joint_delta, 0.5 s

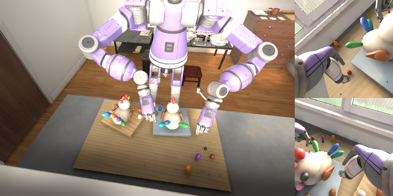R joints 83 43 -102 116 21 -52 100, 437 -35 92, -3 33 -94, 100 9 0, 10, tips 15 29 124, 15 65 126, 6 44 74, -10 40 66. L joints 64 59 -80 111 31 -46 52, 452 192 60, 0 -1 -100, -95 31 0, 25, tips 15 -19 125, 15 -74 126, 6 -43 74, -10 -40 66. Torso joints 498. Base. Camera 911 -11 728, -69 -10 -72, -14 99 0

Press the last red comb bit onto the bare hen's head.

R500500500500500500500501t500500500i500500500m500500501r500500501 L480488499475476520506491t500494500i500506500m500500500r500500499 B500500500
